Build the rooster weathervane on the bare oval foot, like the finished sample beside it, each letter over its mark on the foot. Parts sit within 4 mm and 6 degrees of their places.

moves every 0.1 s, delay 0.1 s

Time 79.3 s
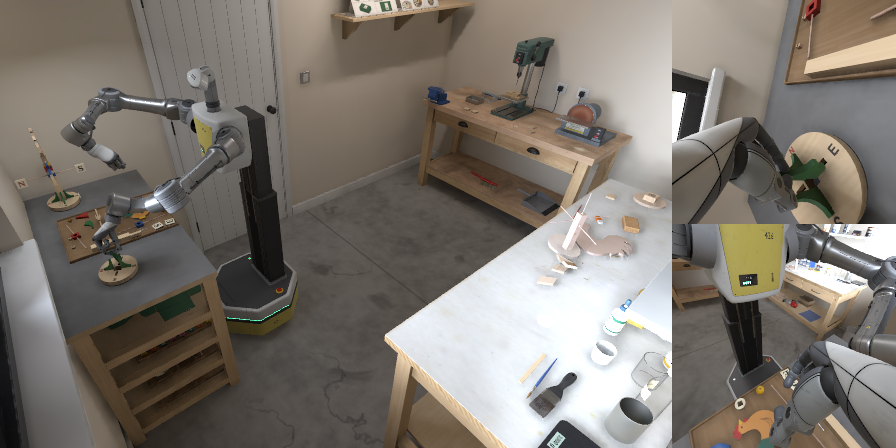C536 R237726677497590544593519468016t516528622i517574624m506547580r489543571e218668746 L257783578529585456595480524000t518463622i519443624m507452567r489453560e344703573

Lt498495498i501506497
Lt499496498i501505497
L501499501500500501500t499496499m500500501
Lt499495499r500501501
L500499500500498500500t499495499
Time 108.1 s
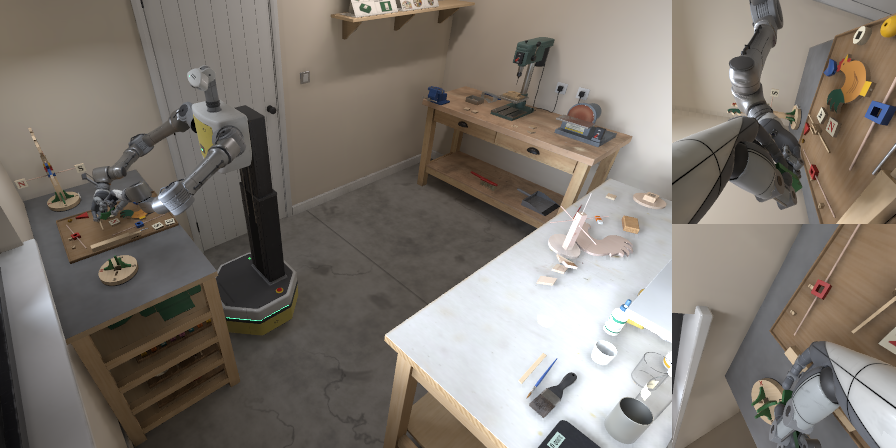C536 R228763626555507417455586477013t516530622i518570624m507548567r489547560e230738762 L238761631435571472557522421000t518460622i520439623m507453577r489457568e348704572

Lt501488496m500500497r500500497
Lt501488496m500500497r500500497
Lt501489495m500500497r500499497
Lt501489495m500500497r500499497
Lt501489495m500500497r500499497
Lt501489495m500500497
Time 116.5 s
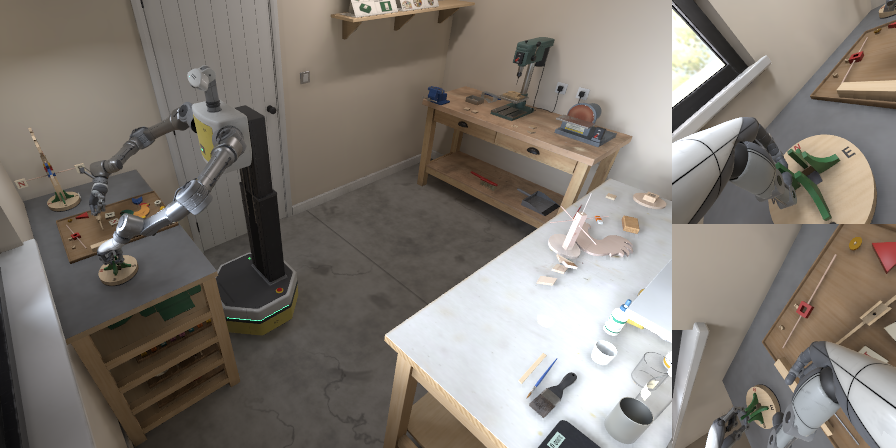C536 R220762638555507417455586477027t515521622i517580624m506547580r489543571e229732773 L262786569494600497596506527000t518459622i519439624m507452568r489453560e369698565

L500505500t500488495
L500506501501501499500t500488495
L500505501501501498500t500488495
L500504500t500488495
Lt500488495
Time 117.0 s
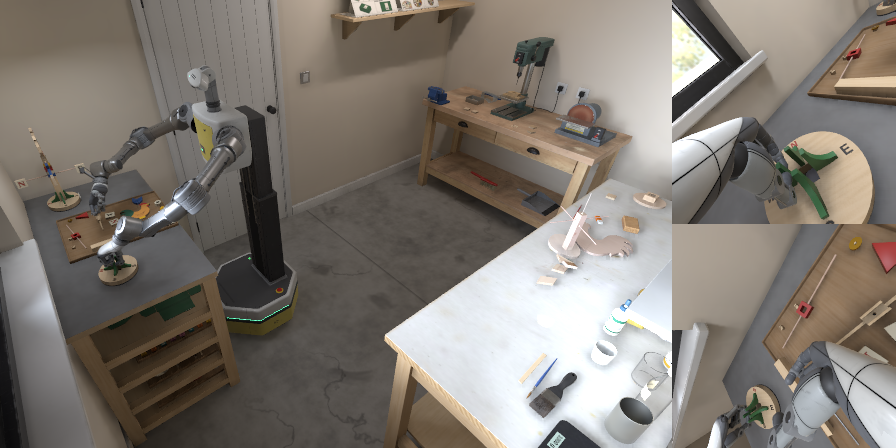C536 R220762638555507417455586477027t515521622i517580624m506547580r489543571e229732773 L262790568497600499596503526000t518459622i519439624m507452568r489453560e366698566

L501501501t500488495
Lt500488495
Lt500488495
Lt500488495
Lt500491496i501508496
Lt500497499i500503499
Lt500501500i500499500
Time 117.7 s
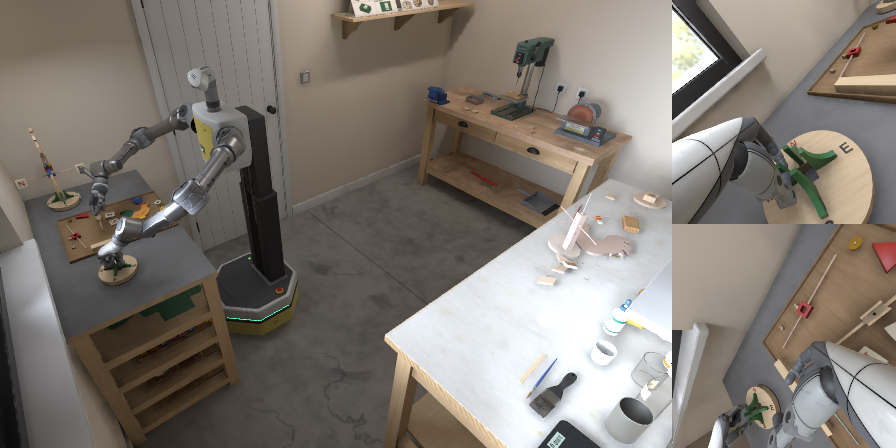C536 R220762638555507417455586477027t515521622i517580624m506547580r489543571e229732773 L262790568497600499596503526000t518459622i519439624m507452568r489453560e366699566

hold
Lt500501500i500499500
hold
Lt500503500i500497500
Lt499506500i499494500m500501503r500501503
Lt499505500m500501507r500503506
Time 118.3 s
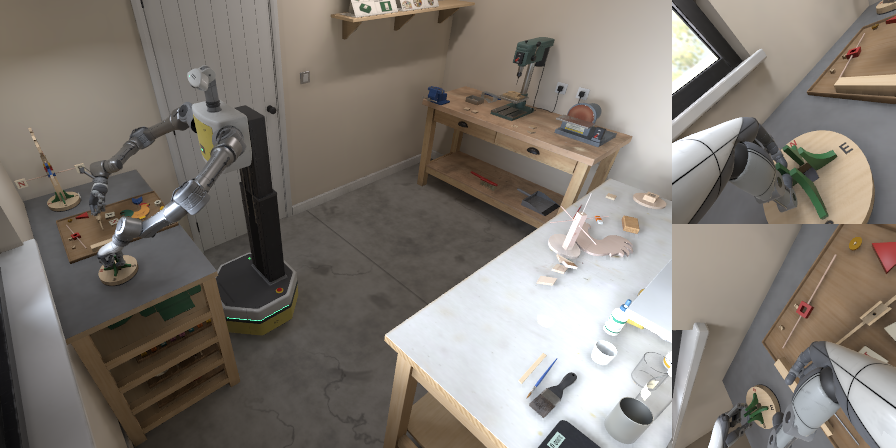C536 R220762638555507417455586477027t515521622i517580624m506547580r489543571e229732773 L262790568497600499596503526006t517465622i518433624m507452570r489454562e366699566

Lm500502508r500503507
L501498500m500500507r500502507
L503491494t500504500i500497500m499500505
L505484487t499505500i499495500r500500503
L506482484m500500502
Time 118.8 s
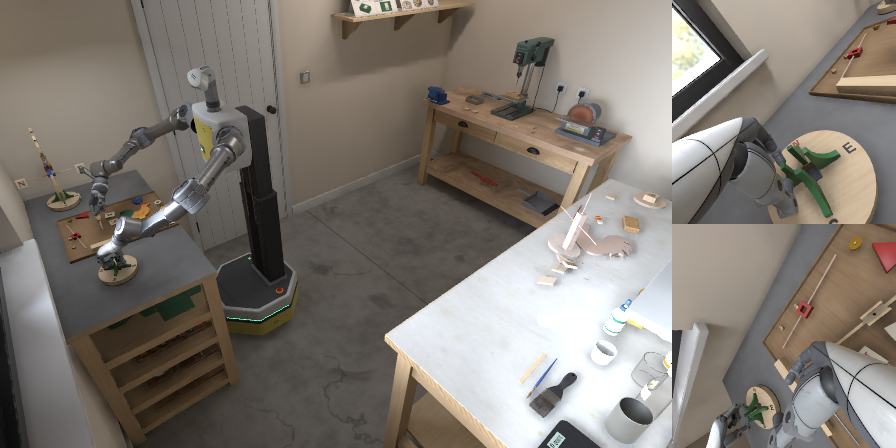C536 R220762638555507417455586477027t515521622i517580624m506547580r489543571e229732773 L263786565497600499596503526014t516470622i518428624m506453579r489457571e367696565

L506485486
L504490492i500500499
hold
hold
hold
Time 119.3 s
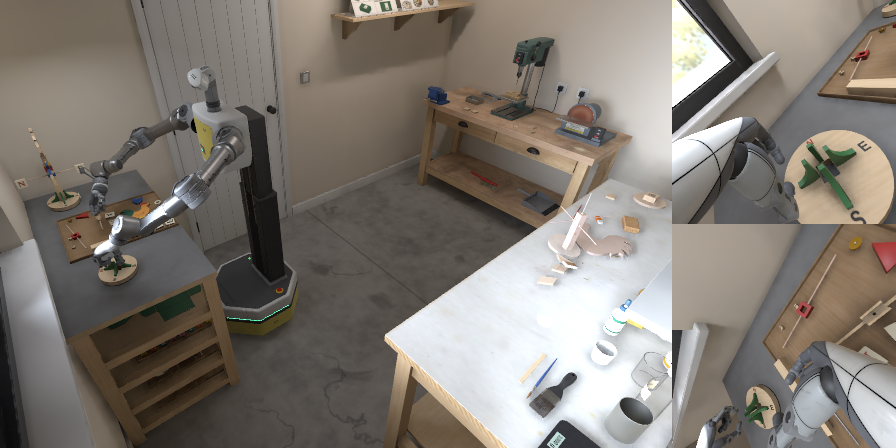C536 R220762638555507417455586477027t515521622i517580624m506547580r489543571e229732773 L264783562497600499596503526015t516472622i518427623m507453580r489457571e369691565

Lt500501501i500498502m500500501
Lt498507506i500490508m499499512
Lt496520512i503476513m498489534
Lt494531510i503468509m499459550
Lt495528504i505476503m500444540
Lt497517499i506489499m502453518
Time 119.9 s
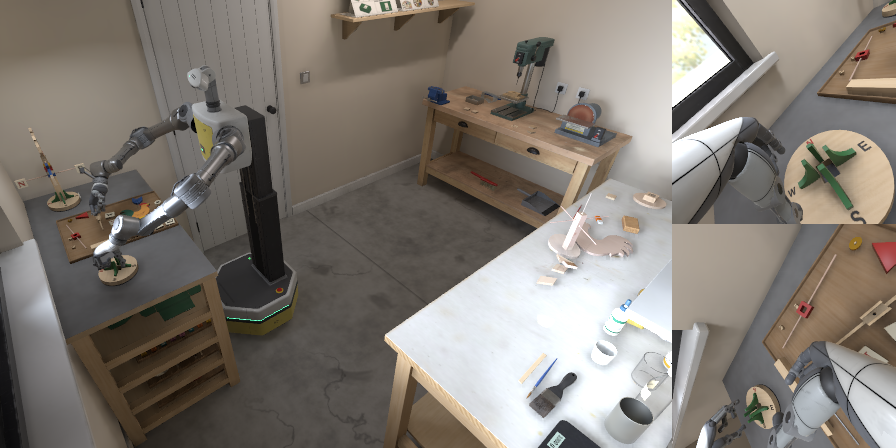C536 R220762638555507417455586477027t515521622i517580624m506547580r489543571e229732773 L264783562497600499596503526089t509505635i522391636m506407635r489457571e369691565

Lt499508498i505495499m502471503
hold
hold
R492499512 L498490510498504500500t501496500i500503500m500506499
R483499523 L494481520496508501500t501492500i500506500m500511499
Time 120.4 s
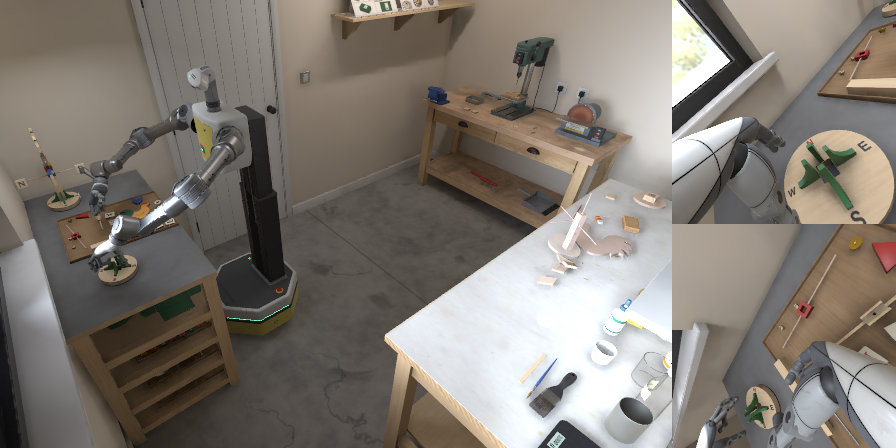C536 R218762641555507417455586478027t515521622i517580624m506547580r489543571e229731774 L263780564497600497597504523098t509507633i525392636m507392635r489457571e368691565

R479499530 L490478531493513502500t502490501i500508500m500511500e490487501
R480498528 L487481539490517502500t502490500i500507499m500509500
R487499518 L487487542488520503500t502490500i500507499m500509500
L487492541488521504500t502489500i500508500m500510500
L488497540487522504500t502490500i500510500m500511500
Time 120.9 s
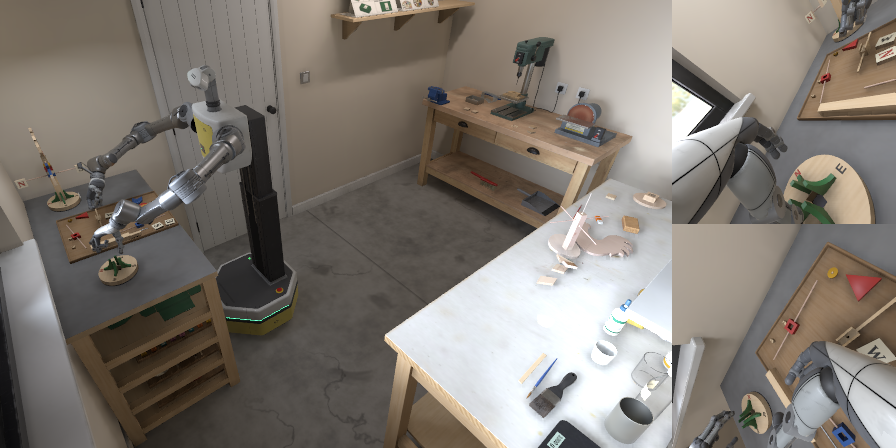C536 R211762650555507417455586477027t515521622i517580624m506547580r489543571e229727781 L256773581489598482599510493070t512492634i525403635m507407635r489457571e364688565

L489498538486522505500t502489500i500510500m500511500
L490499538485521506500t502489500i500511500m500511500
L490500538485521506500t502491500i500511500m500505500
L490502539485521506500t500498500i500505500m500505500e482513506
L489503538484520507500t500498500i500505500e481514507
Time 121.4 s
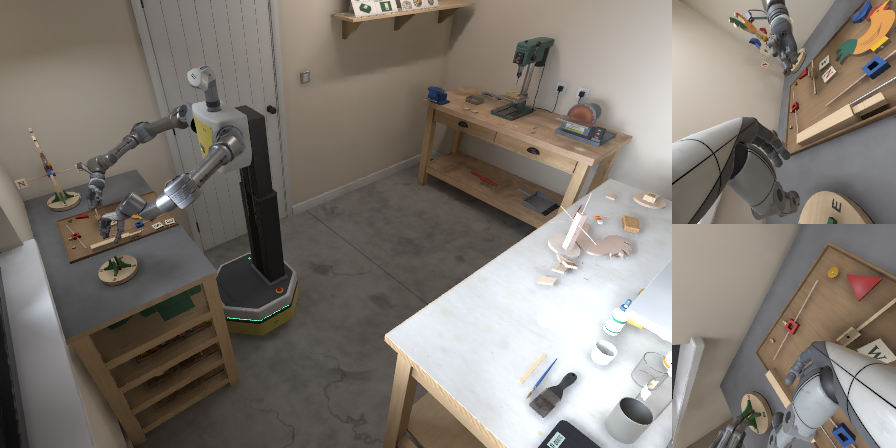C536 R211762650555507417455586477027t515521622i517580624m506547580r489543571e229727781 L249773600469588464587511452041t514478634i525419636m507420635r489457571e357694568

L489505538484519507500t500502500i500501500m499500500e481518508
L489509539484518507500t500496500i500503500m500502500e479521510
L489515538485517508500t500500501m500501500e479526512
L490520536486515508500t500499500
L492523530489511506500t500499500
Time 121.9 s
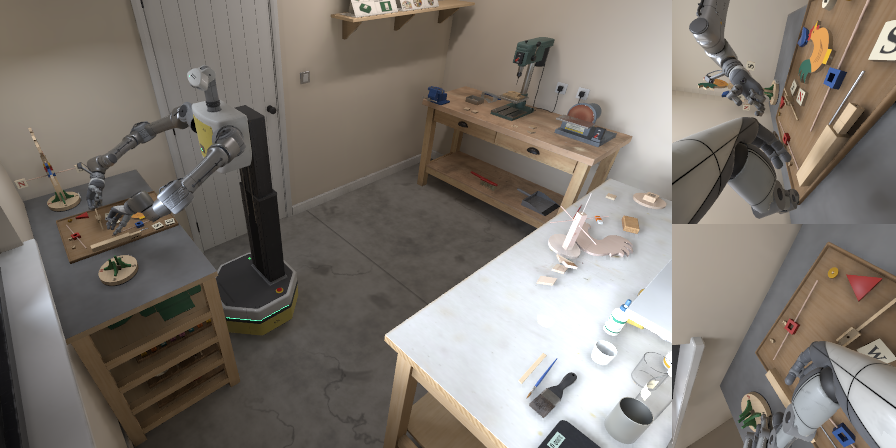C536 R211762650555507417455586477027t515521622i517580624m506547580r489543571e229727781 L241780622444569454565502424038t514477634i525423636m507423635r489457571e346705573

L494522522492508504500
L498514512496505502500
L501505504499502501500
hold
hold
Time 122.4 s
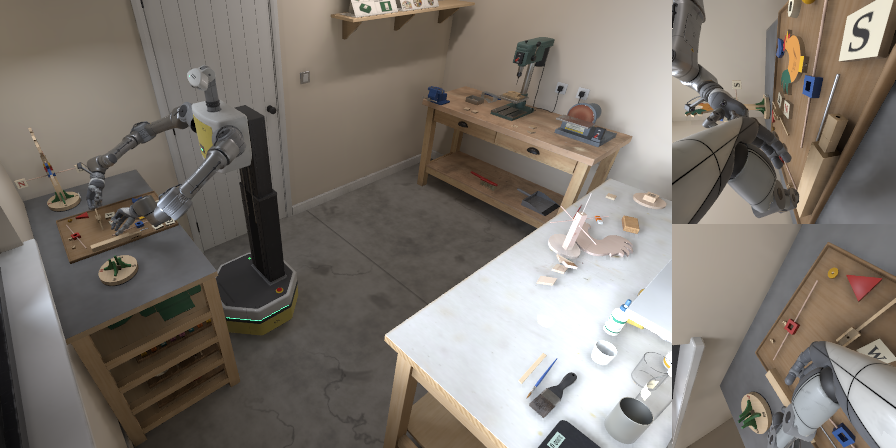C536 R211762650555507417455586477027t515521622i517580624m506547580r489543571e229727781 L240785626439565454561500420037t514476634i525423636m507423635r489457571e343713576

hold
hold
hold
L502499499
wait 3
L502509499
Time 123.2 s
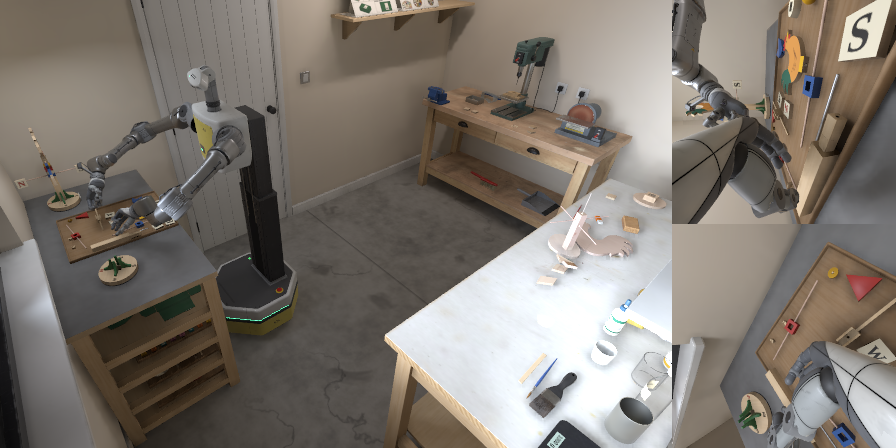C536 R211762650555507417455586477027t515521622i517580624m506547580r489543571e229727781 L240785626439565454561500420037t514476634i525423636m507423635r489457571e344713576

L502518499
L502521499499500501500
L501517499
L501512500e500510504
L502508501
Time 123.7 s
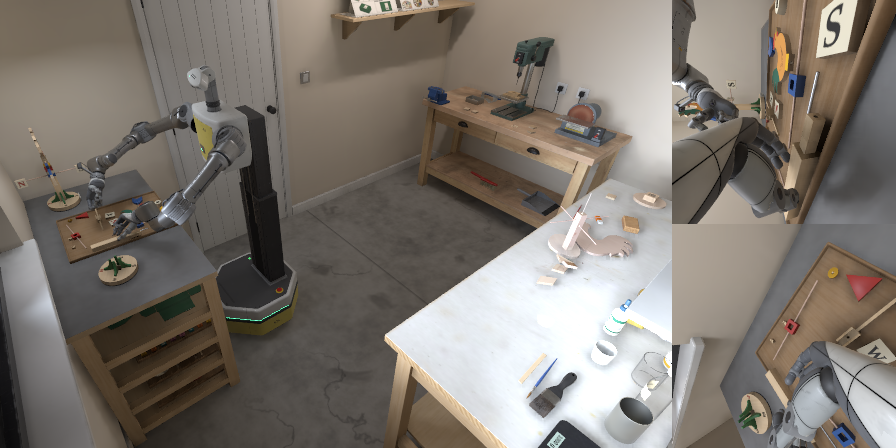C536 R211762650555507417455586477027t515521622i517580624m506547580r489543571e229727781 L240793625439564453561500421037t514476634i525423636m507423635r489457571e345721578

L502506500
L501504500
L501501500
hold
Lt500499500i500502500m500502500
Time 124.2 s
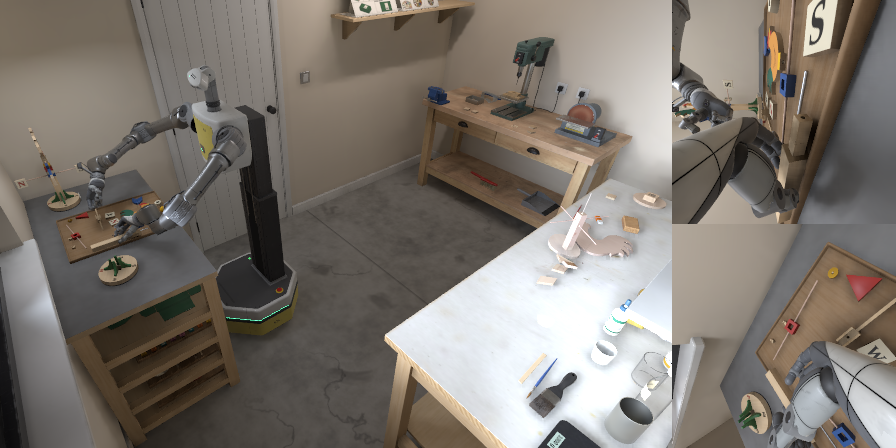C536 R211762650555507417455586477027t515521622i517580624m506547580r489543571e229727781 L240796625439564453561500421037t514476634i525423636m507423635r489457571e345723579

Lt501495500i500505500m500505500
Li500505500m500505500
Lt501496500i500506500m500505500
Lt501496500i500506500m500502500
Lt500499500i500501500
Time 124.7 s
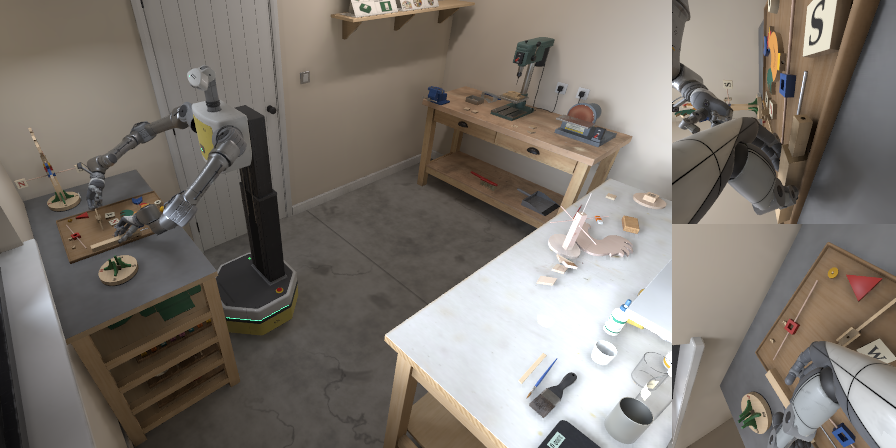C536 R211762650555507417455586477027t515521622i517580624m506547580r489543571e229727781 L240796625439564453561500421027t515472634i525429636m507428636r489457571e345723579

Lt501488497i500504498m500505498r500500499
Lt502477493i499509497m500510496r500500497
Lt503471490i498514496m499513495
L501497500t503473491i498514496m499513495r500500497
L501493500t503473490i498515495m499514494r500500497
L501486500t503473490r500500497
